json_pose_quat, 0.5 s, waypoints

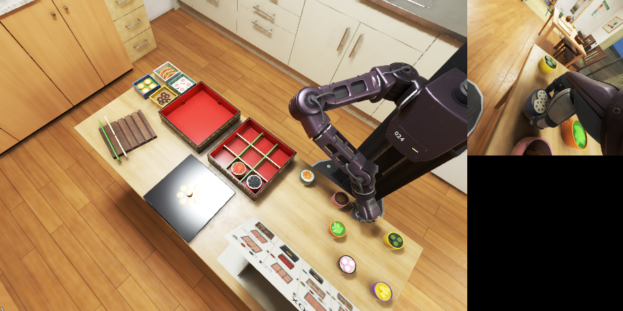R 321 91 32, 0 0 -100, 3 100 0, 34, tips 13 7 105, 13 70 105, 5 37 62, -8 34 55, -18 32 50. Base. Camera 824 19 879, -27 -38 -89, -83 56 2
{"arm": {"position": [0.321, 0.091, 0.032], "rotation": [0.001, 0.016, 1.000, 0.002], "gripper": 0.034, "thumb": [0.013, 0.007, 0.105], "index": [0.013, 0.070, 0.105], "middle": [0.005, 0.037, 0.062], "ring": [-0.008, 0.034, 0.055], "little": [-0.018, 0.032, 0.050]}, "base": [0.000, 0.000, 0.000]}

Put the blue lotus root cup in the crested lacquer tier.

{"arm": {"position": [0.322, 0.091, 0.062], "gripper": 0.017, "thumb": [0.014, 0.021, 0.104], "index": [0.014, 0.056, 0.104], "middle": [0.005, 0.037, 0.057], "ring": [-0.008, 0.034, 0.051], "little": [-0.017, 0.033, 0.046]}}
